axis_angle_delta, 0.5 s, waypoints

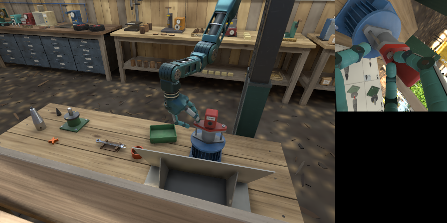R 145 430 213, -64 -26 -72, -67 -26 69, 33, tips 0 -47 153, 12 7 153, -12 7 152. Base. Camera 50 1076 692, 27 -78 -56, -95 -32 -1

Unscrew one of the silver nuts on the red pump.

position: -0.3 -1.0 -0.2; rotation: 0.00 0.01 -1.00 64.9; gripper: 3.4; thumb: 0.0 0.0 0.0; index: 0.0 0.0 0.0; middle: -0.1 0.1 0.0
base: 0.0 0.0 0.0
